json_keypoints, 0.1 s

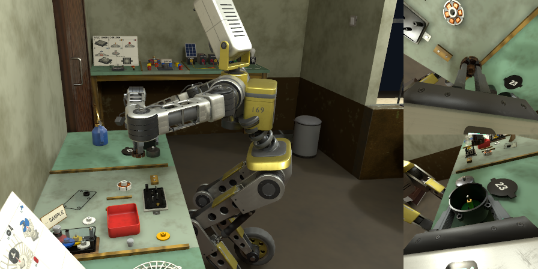R 429 -64 20, -44 83 -34, 88 47 0, 72. L 361 199 102, 1 0 -100, 80 -60 1, 19. Base. Camera -141 1351 627, 20 -91 -35, -97 -23 2
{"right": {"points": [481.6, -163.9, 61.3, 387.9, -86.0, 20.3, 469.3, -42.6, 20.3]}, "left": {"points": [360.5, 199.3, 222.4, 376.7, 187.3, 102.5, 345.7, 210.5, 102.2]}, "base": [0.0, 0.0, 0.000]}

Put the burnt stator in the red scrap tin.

{"right": {"points": [481.4, -163.8, 60.4, 393.6, -82.7, 19.3, 463.4, -45.7, 19.3]}, "left": {"points": [347.8, 251.1, 222.2, 359.5, 242.4, 102.2, 337.0, 259.3, 102.1]}, "base": [-0.2, 0.0, 0.000]}
